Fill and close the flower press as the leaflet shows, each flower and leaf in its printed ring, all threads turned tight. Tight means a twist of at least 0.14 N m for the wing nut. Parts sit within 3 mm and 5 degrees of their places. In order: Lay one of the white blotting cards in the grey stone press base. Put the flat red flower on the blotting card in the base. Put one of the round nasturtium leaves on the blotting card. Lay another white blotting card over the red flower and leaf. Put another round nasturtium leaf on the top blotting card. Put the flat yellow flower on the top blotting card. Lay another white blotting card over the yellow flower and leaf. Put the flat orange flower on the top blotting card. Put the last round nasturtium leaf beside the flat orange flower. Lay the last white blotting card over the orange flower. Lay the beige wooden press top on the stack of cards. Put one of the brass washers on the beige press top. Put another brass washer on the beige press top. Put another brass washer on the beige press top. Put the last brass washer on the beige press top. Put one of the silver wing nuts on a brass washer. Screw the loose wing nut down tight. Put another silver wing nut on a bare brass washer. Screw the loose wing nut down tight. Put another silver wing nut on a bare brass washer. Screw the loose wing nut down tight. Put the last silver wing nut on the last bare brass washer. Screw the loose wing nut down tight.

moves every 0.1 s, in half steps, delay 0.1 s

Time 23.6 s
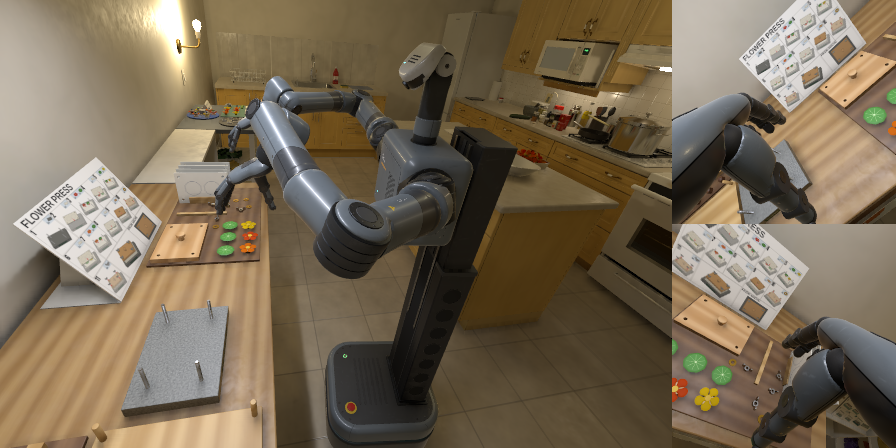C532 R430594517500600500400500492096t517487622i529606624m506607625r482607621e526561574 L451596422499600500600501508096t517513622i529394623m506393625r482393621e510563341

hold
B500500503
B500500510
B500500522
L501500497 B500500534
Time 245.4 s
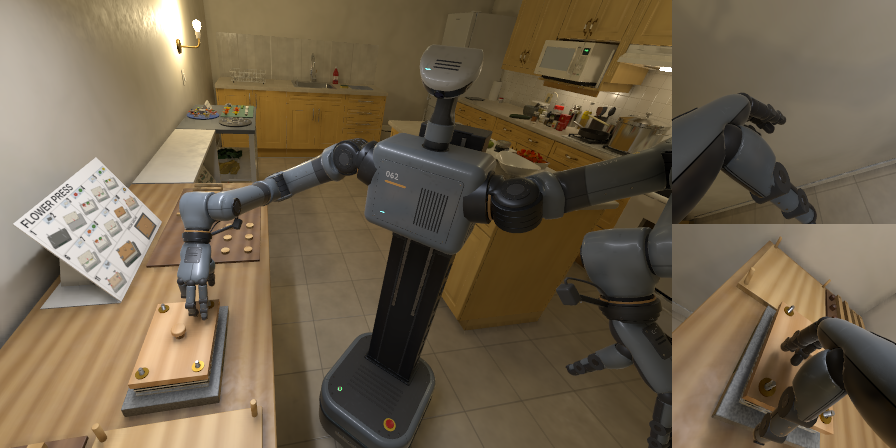C532 R430645388500600499507499400091t517490623i528600625m506596625r487540567e460617492 L610607312500600500458500591096t517513622i529394623m506393625r482393621e668539390

hold
hold
hold
hold
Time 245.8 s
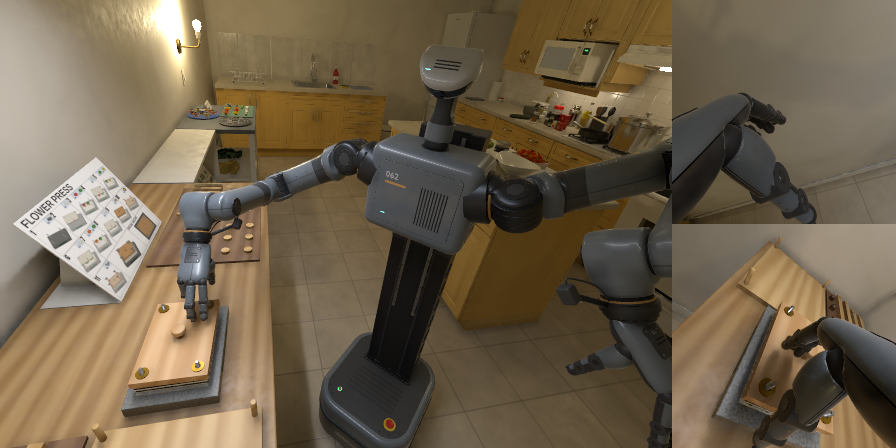C532 R430644388500600499507499400096t517488622i529604624m506607624r487540567e460617492 L610607312500600500458500591096t517513622i529394623m506393625r482393621e668539390

R498496501t500502501i500499500m500499500
R494478511t500513502i499494501m500493500
R487460527t500518501i499490500m500488500
R472472562i499492499m500487500
R458494596500498500500t500510500i500495498m500487500
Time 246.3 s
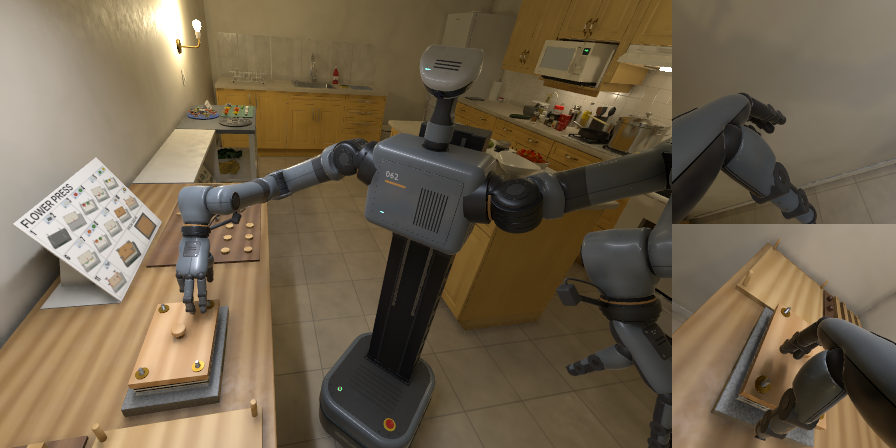C532 R429640390500600499507499400082t517499624i528596626m506600624r487540567e460615494 L610607312500600500458500591096t517513622i529394623m506393625r482393621e668539390

R450508612500496500500t500511500i499493499m500488500
R448510613500496500500t500514500i499489500m500488500
R450510614502496499500t500512500i499488500m500488500
R453510615502496499500t500510500i499488500m500488500
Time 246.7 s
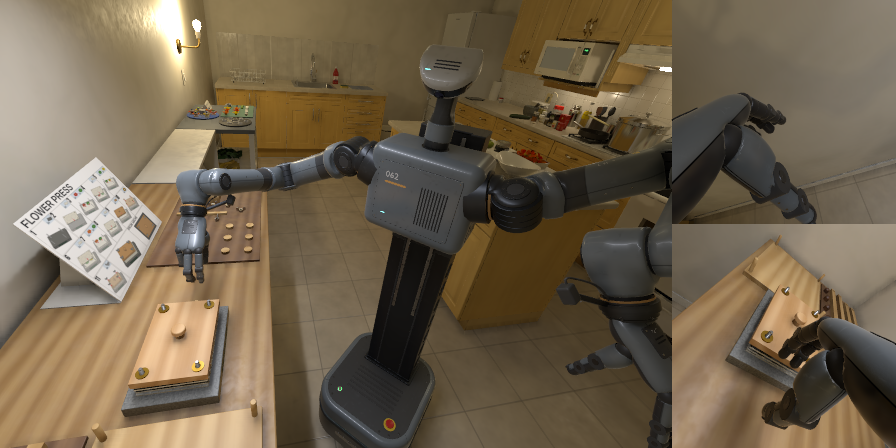C532 R419640412499600499509499400054t517514623i527585625m506584624r487540567e465613506 L610607313500600500458500591096t517513622i529394623m506393625r482393621e668539390

R457510616502496499500t500507500i499488500m500489500
R463510618502496499500t500501500i500498500m500499500
R467510622502496499500t501513497i500494499m500494498r500500498
R471512623502496499500t500501500i500497500m500497500r500501500
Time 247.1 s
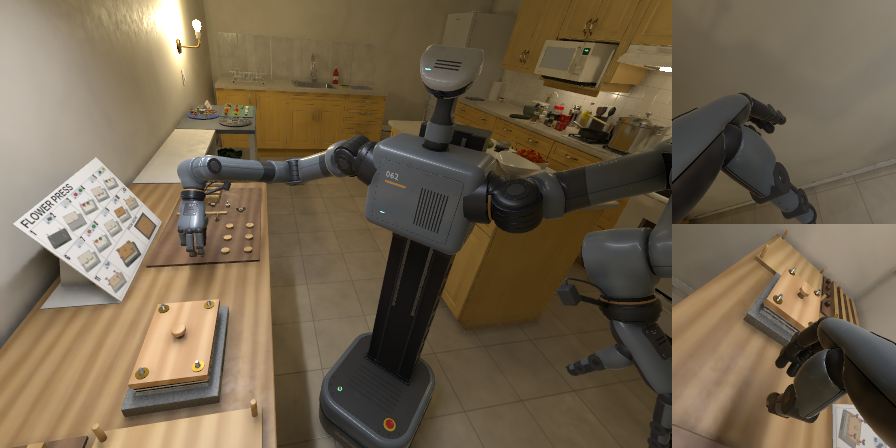C532 R410642437499600499512499401031t517524623i526572625m506571624r487540567e472612515 L610607312500600500458500591096t517513622i529394623m506393625r482393621e668539390

R478512622502496499500t501507498i500494499m500495499r500500499
R482512623502496499500t500495501i500499500m500500501r500500501
R489510624500496500500
R494512624
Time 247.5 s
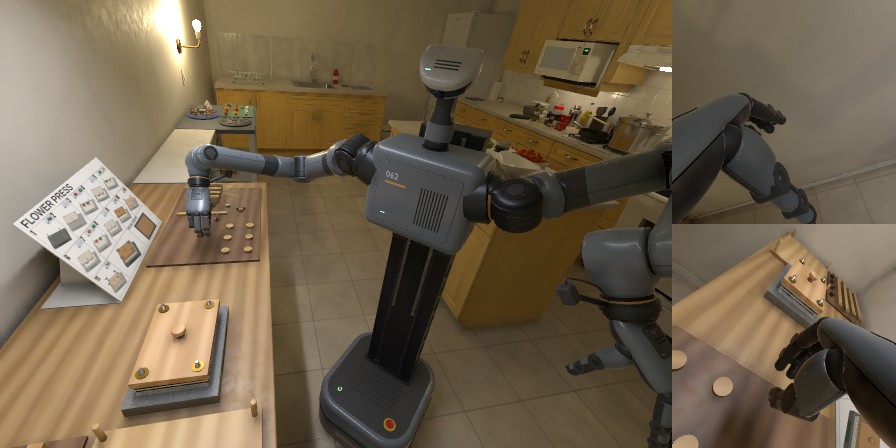C532 R405644463500600499515499401021t517529622i525567624m506567624r487540566e478612522 L610607312500600500458500591096t517513622i529394623m506393625r482393621e668539390

R498512624502496499500
R503512625
R511510624502496499500
R515512624502496499500e519480525
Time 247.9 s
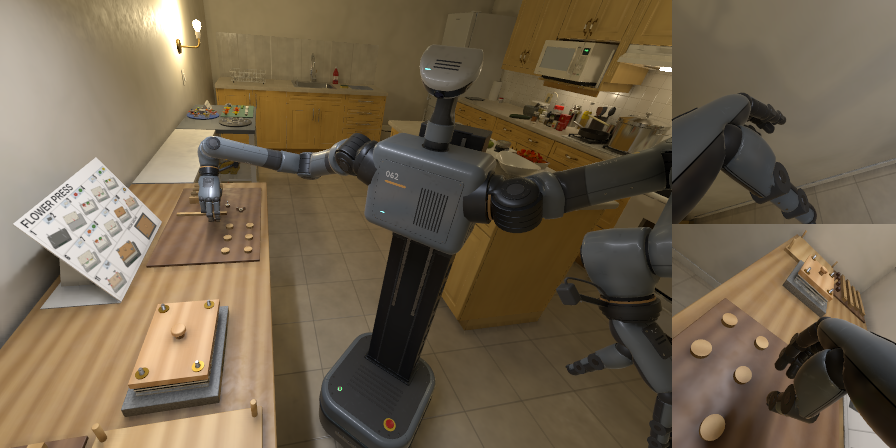C532 R404647490499600499518499402027t517525623i525568624m506568624r487540567e483610526 L610607312500600500458500591096t517513622i529394623m506393625r482393621e668539390

R520512624502496499500e518462532
R523510623502496499500e516462528
R523510621e510470518
R521516611502496499500e501466513
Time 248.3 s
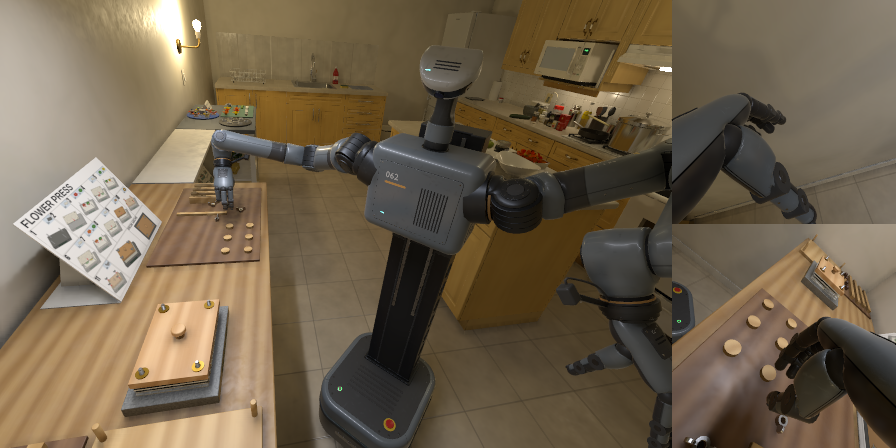C532 R408649516499600499521499402027t517525623i525568624m506568624r487540567e487604532 L610607312500600500458500591096t517513622i529394623m506393625r482393621e668540390

R515526576e497472508
R508536540e496492500
R503526516
hold
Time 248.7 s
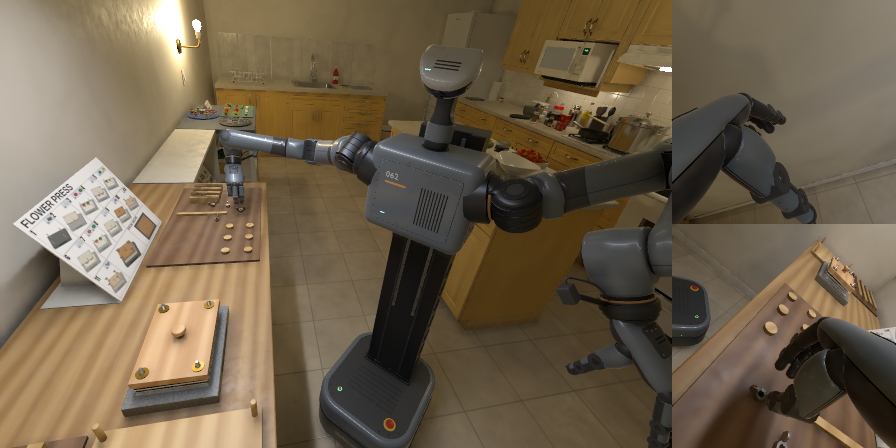C532 R412654534500600499523499403027t517525623i525568624m506568624r487540567e486599534 L610607312500600500458500591096t517513622i529394623m506393625r482393621e668540390

hold
hold
hold
hold
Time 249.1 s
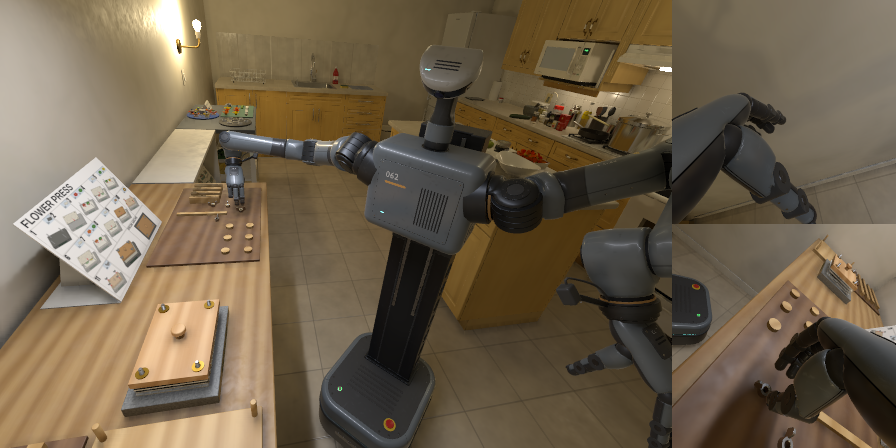C532 R412655534500600500523500403027t517525623i525568624m506568624r487540567e486599533 L610607312500600500458500591096t517513622i529394623m506393625r482393621e668540390

R499518498501498502500
R499534498501496502500
R500538500
R498534501
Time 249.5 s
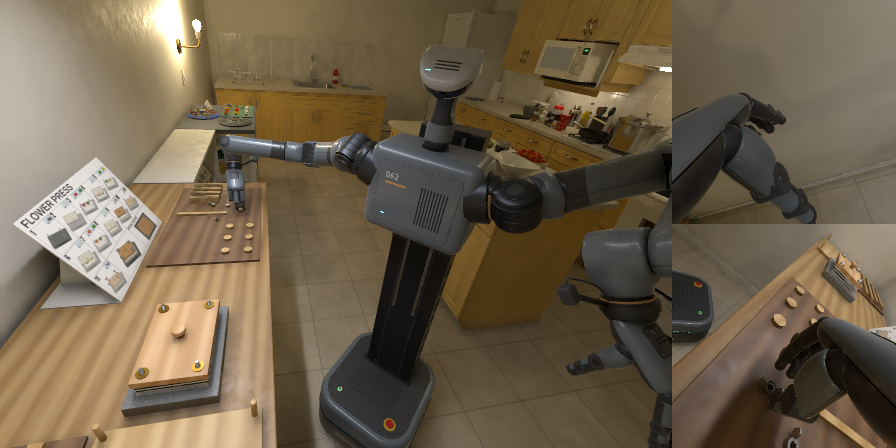C532 R412660534499600500524500403027t517525623i525568624m506568624r487540567e486601533 L610607312500600500458500591096t517513622i529394623m506393625r482393621e668540390

R498526501
R500518500
R500510500
hold
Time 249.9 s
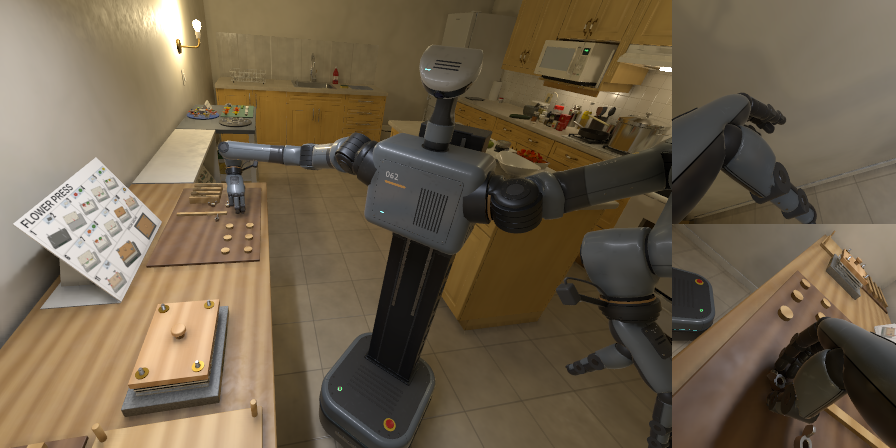C532 R411665534499600500524500403027t517525623i525568624m506568624r487540567e484603531 L610607312500600500458500591096t517513622i529394623m506393625r482393621e668540390

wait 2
Rt500504500i500496500m500495500
hold
Rt500504500m500495500
Rt500503500i500496500m500495500
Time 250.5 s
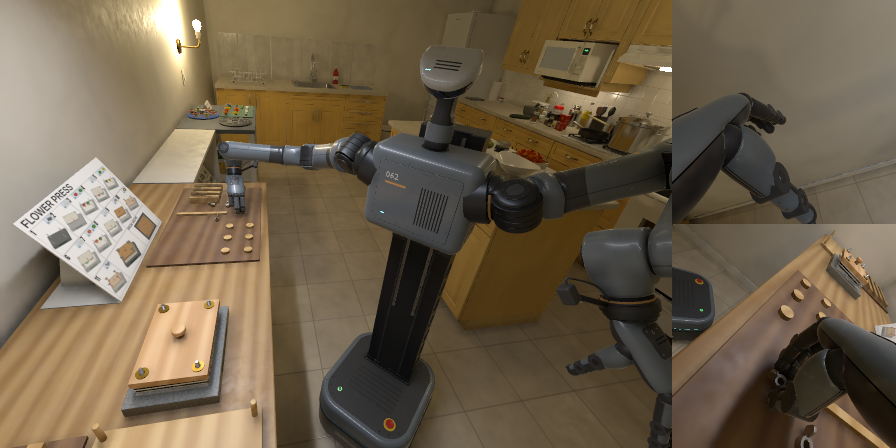C532 R411665534499600500524500403021t517527623i525566624m506565624r487540567e484603531 L610607312500600500458500591096t517513622i529394623m506393625r482393621e668540390

Rt500503500i500496500m500495500
Rt500504500i500496500m500495500
Rt500504500i500496500m500495500
Rt500504500i500496500m500495500
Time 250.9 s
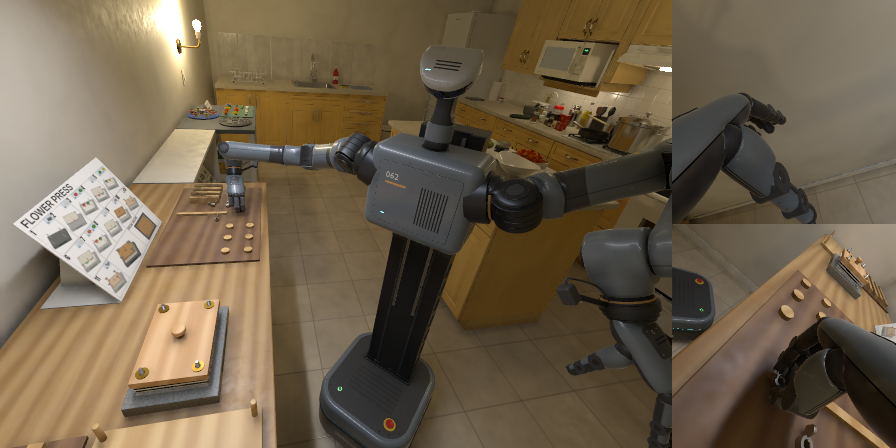C532 R411665534499600500524500403013t517530623i525561624m506559625r487540567e484603531 L610607312500600500458500591096t517513622i529394623m506393625r482393621e668540390

Rt500499500m500499500
Rt500505499i500499500m500499499
Rt501509498i500497499m500497498r500500497
Rt501513496i500496498m500495497
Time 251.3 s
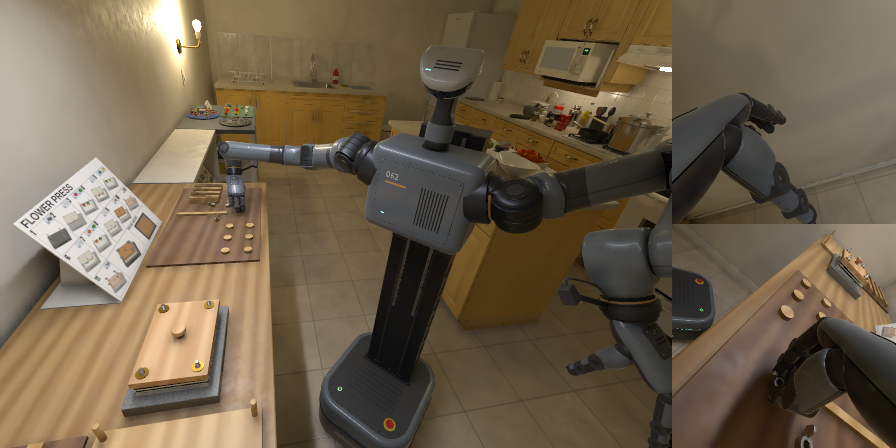C532 R411665534499600500524501403011t517531624i525559625m506556625r487540567e484603531 L610607312500600500458500591096t517513622i529394623m506393625r482393621e668540390

Rr500500497
Rt501512497i499493498m500494498r500500497
Rr500500497
Rr500500497
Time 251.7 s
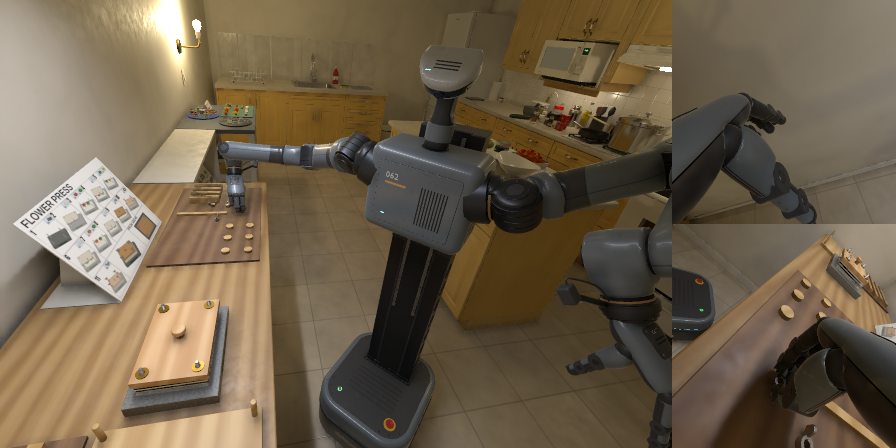C532 R411665534499600500524500403008t517533623i525560624m506556624r487540563e484603531 L610607312500600500458500591096t517513622i529394623m506393625r482393621e668540390

hold
R500486496r500501497
R499462487
R496450458500498500500
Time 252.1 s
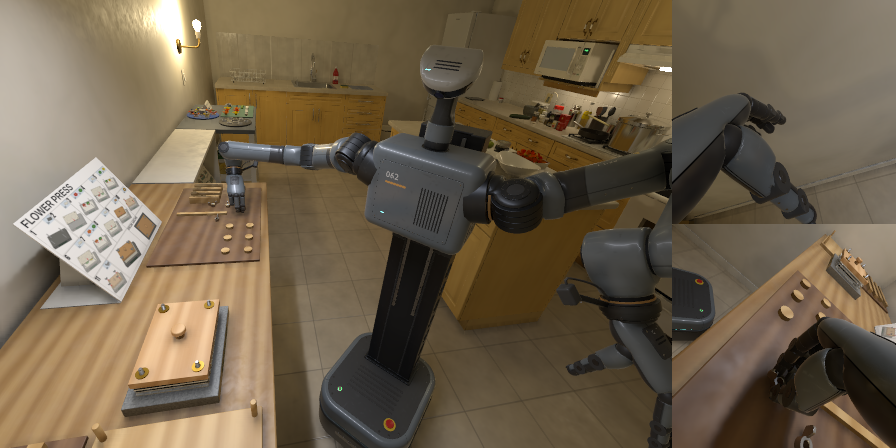C532 R411664534499600500524500403008t517533624i525559625m506555625r487541559e485603531 L610607312500600500458500591096t517513622i529394623m506393625r482393621e668540390

R491460417r500501499
R489474387e505506502
R487482375e498506496
R486484374497498499500e492508490
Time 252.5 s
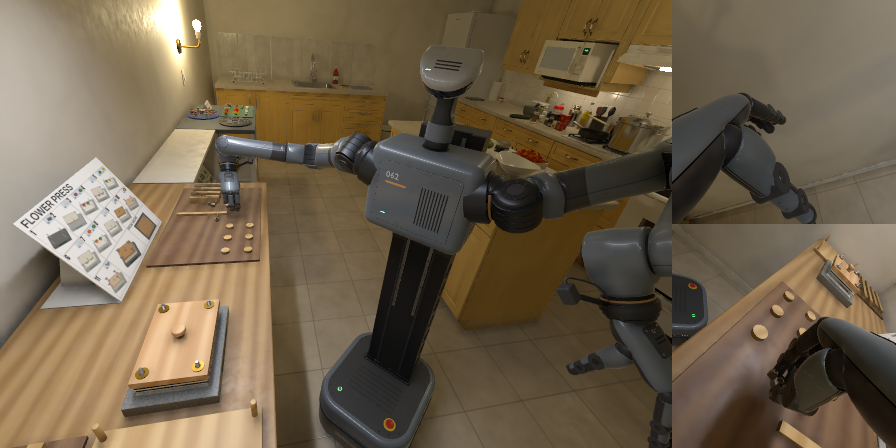C532 R410656518499600501525501403008t517533624i525559625m506555625r487542557e487603533 L610607312500600500458500591096t517513622i529394623m506393625r482393621e668539390

R489484375
R489482375498498501500
R490482374
R495484374
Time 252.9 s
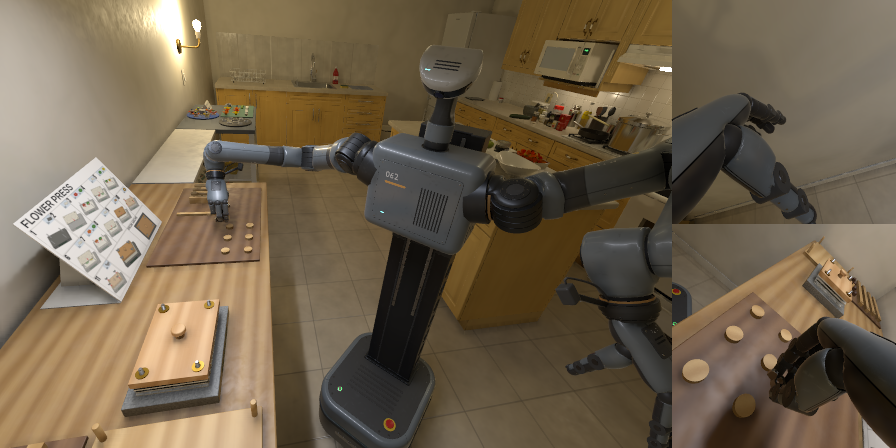C532 R407652491499600500526501404008t517533624i525559625m506555625r487542557e484604530 L610607312500600500458500591096t517513622i529394623m506393625r482393621e668540390

R499484374498498501500e467498477
R502484376
R504484375
R508482375497498499500
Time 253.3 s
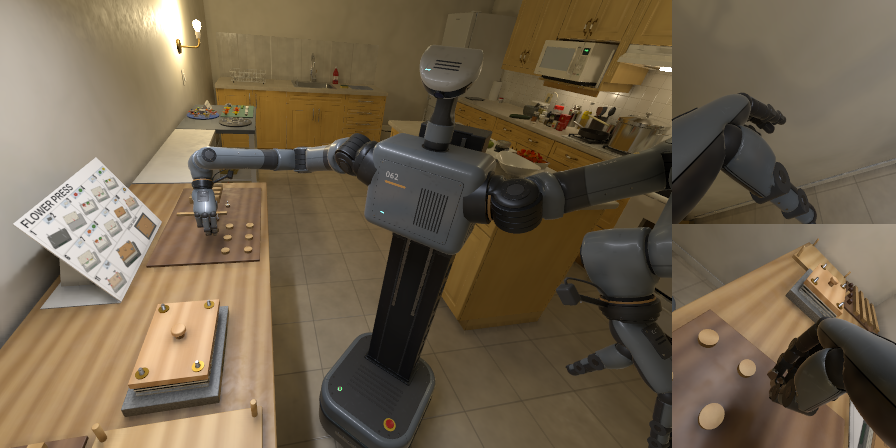C532 R407649465499600500527501404008t517533624i525559625m506555625r487542557e477605525 L610607312500600500458500591096t517513622i529394623m506393625r482393621e668540390

R510482374
R515482375498498501500
R519482375
R522482378
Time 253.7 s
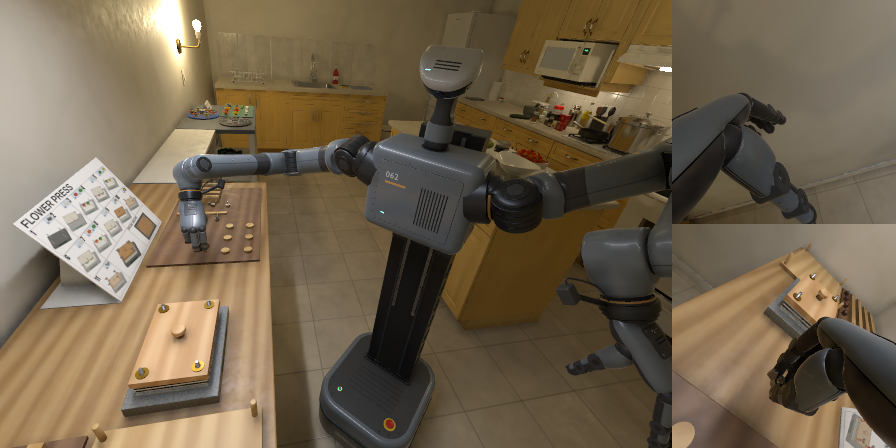C532 R409645438500600500529500404008t517533624i525559625m506555625r487542557e467604516 L610607312500600500458500591096t517513622i529394623m506393625r482393621e668540390

R524482377498498501500
R527482378
R531484378
R536484379498498501500
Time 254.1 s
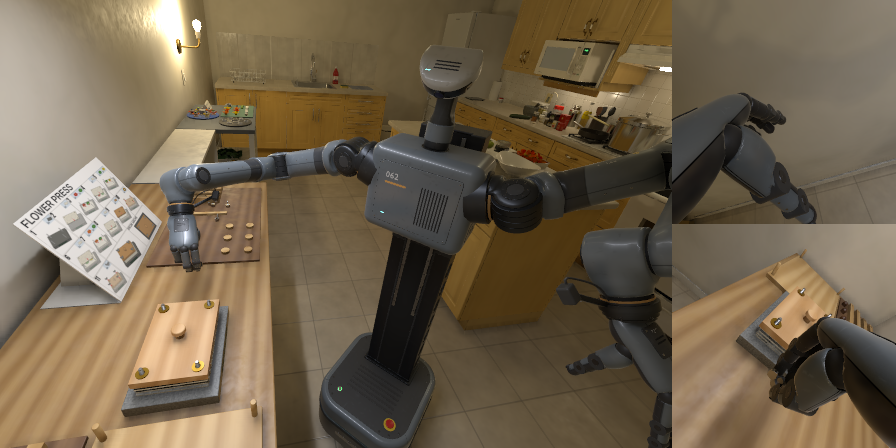C532 R414641412500600500530500405008t517533624i525559625m506555625r487542557e458604503 L610607312500600500458500591096t517513622i529394623m506393625r482393621e668540390

R539482382
R542482383
R546482383
R549482384498498501500
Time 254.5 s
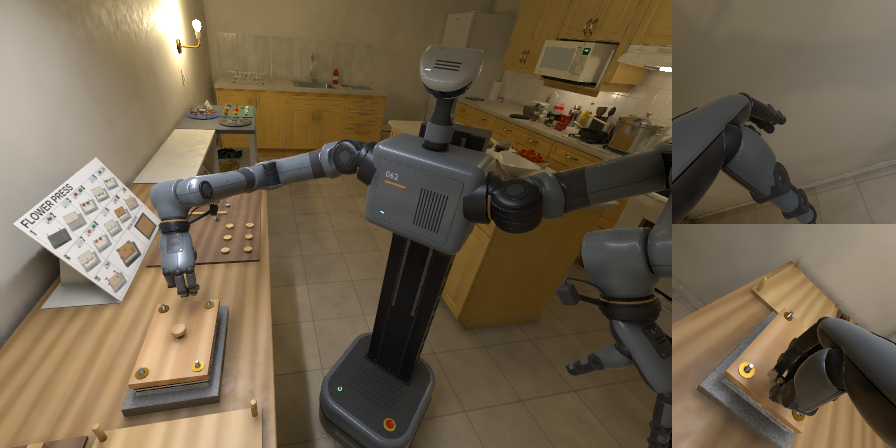C532 R423638386500600500531500405008t517533624i525559625m506555625r487542557e452606486 L610607312500600500458500591096t517513622i529394623m506393625r482393621e668540390

R551484383
R550484386500498500500
R549484388
R541498407498498501500
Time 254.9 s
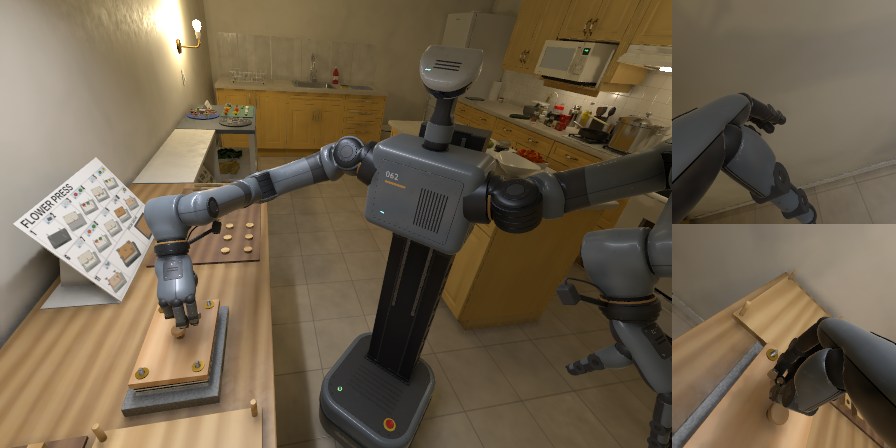C532 R433634362500600500532500405008t517533624i525559625m506555625r487542557e450607466 L610607312500600500458500591096t517513622i529394623m506393625r482393621e668540390

R527520441
R513528473
R503516492
Rt500508498i500495498m500497499r500501499
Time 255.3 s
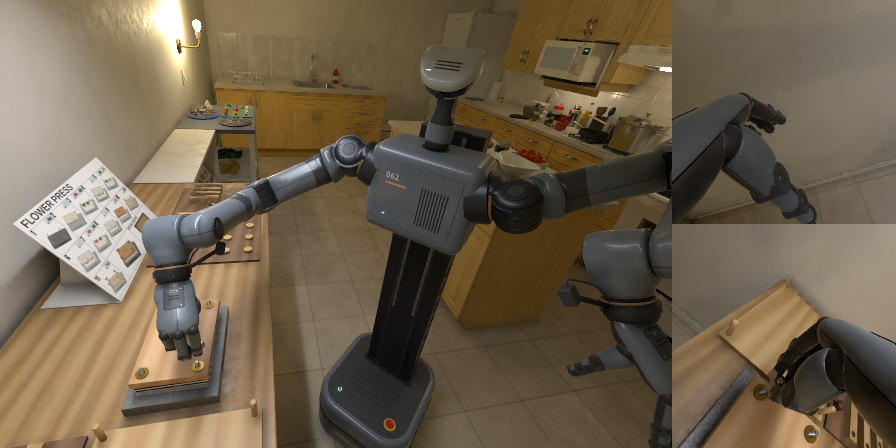C532 R440636347500600500533500406008t517533624i525559625m506555625r487542557e452608453 L610607312500600500458500591096t517513622i529394623m506393625r482393621e668540390

hold
hold
R499514498
R499528498
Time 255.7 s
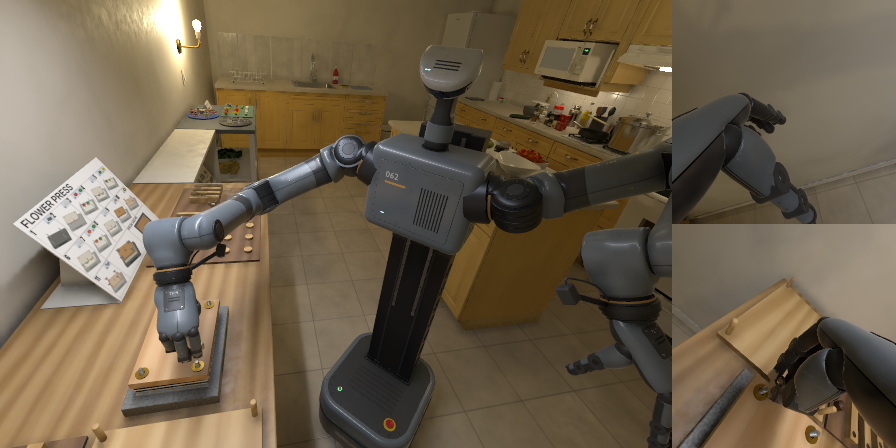C532 R440637347500600499533500405008t517533624i525559624m506556625r486543556e452608453 L610607312500600500458500591096t517513622i529394623m506393625r482393621e668540390

R499530498
R500522500
R500512500
R500504500
